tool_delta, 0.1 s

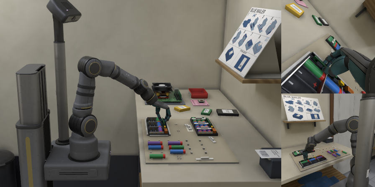R 124 635 1765, 7 100 0, 100 -7 3, 8, tips 12 29 104, 20 50 106, 5 50 105. Base. Camera 668, 0 27 96, 100 -1 0

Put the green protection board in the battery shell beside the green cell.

R500500500500500500531t501482500i500515500m500514501 B500500500
